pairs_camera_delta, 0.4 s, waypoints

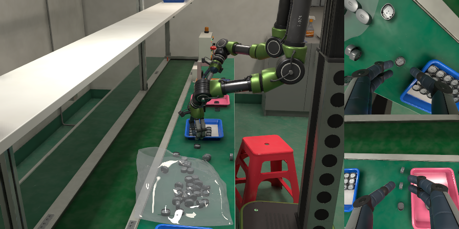R 173 -168 2099, -51 80 32, 2 -36 93, 26, tips 0 -22 145, 12 21 147, -12 21 147. L 108 89 1679, 4 93 36, -37 -33 87, 34, tips 0 26 145, 12 -25 146, -12 -25 147. Base. Camera 749, -2 -93 -36

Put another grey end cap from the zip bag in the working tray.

R: position x=+0 y=+0 z=+0 grip=+1 thumb thumb_x=+0 thumb_y=+0 thumb_z=+0 index index_x=+0 index_y=+0 index_z=+0 middle middle_x=+0 middle_y=+0 middle_z=+0 | L: position x=+3 y=+26 z=+9 rotation rx=-1.7 ry=-0.3 rz=-0.5 grip=-1 thumb thumb_x=+0 thumb_y=+0 thumb_z=+0 index index_x=+0 index_y=+1 index_z=-1 middle middle_x=+0 middle_y=+0 middle_z=+0 | base forward=+0 left=+0 turn_left=+0.0
